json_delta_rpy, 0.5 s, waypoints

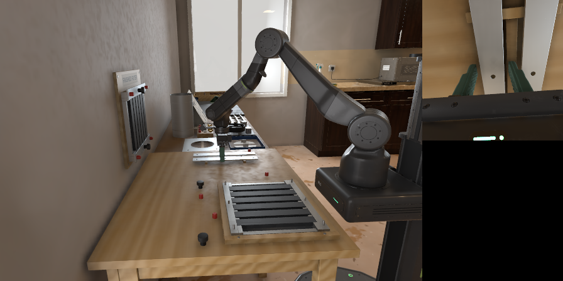R 519 -361 25, 0 0 -100, -1 -100 0, 50. Base. Camera 591 824 464, -2 -96 -29, -100 3 -3

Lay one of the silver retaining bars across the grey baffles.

{"arm": {"position": {"x": -0.2, "y": 0.2, "z": -0.4}, "rotation": {"roll": 0.1, "pitch": 0.1, "yaw": 0.0}, "grip": 0.25}, "base": {"forward": 0.0, "left": 0.1, "turn_left": 0.0}}
